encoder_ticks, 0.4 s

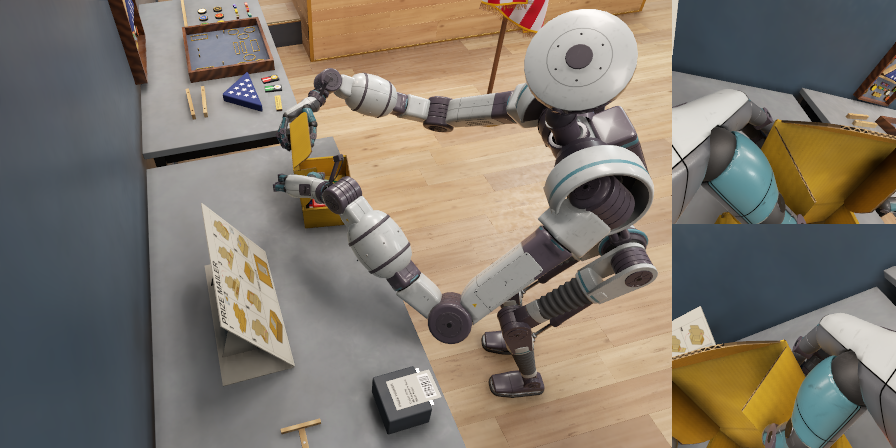R joints 74 39 -18 81 91 -68 25, 868 -257 184, -11 84 -53, 99 11 -3, 55, tips 22 19 153, 30 94 155, 6 94 154. L joints 74 18 -33 100 42 -60 71, 848 -81 185, 8 -85 -53, -99 -12 3, 103, tips 22 6 154, 30 -117 155, 6 -118 154. Torso joints 379. Base. Camera 675 1175 1303, 4 -69 -72, -100 -3 -2
2895,2491,1844,2966,3078,1275,2331,55,22,19,153,30,94,155,6,94,154,2887,2254,1678,3188,2528,1363,2855,103,22,6,154,30,-117,155,6,-118,154,379,0,0,2048

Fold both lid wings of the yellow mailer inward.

2890,2496,1848,2971,3081,1274,2331,55,22,19,154,30,94,155,6,94,154,2882,2259,1680,3197,2529,1360,2857,104,22,6,154,30,-117,155,6,-118,154,379,0,0,2048
